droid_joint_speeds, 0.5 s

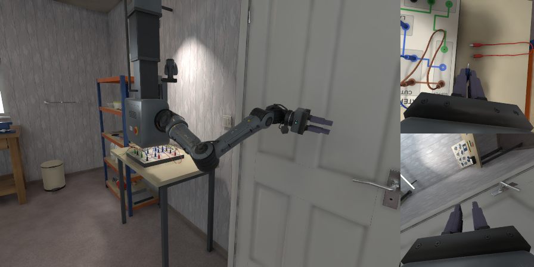R joints -29 69 62 99 -25 -70 1, 382 -847 1232, 31 -94 -16, 18 22 -96, 25. L joints -30 127 -16 97 -61 33 102, 264 610 901, -41 1 -91, 1 100 0, 11. Torso joints 353. Base. Camera -455 -1172 1355, 58 79 -20, 81 -59 2

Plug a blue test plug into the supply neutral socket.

[0.00, 0.00, 0.00, 0.00, 0.00, 0.00, 0.00, 0.73, 1.25, 0.10, -1.00, 0.56, 0.70, -0.32, -0.40, 1.00, 0.000, 0.000, 0.000, 0.000]
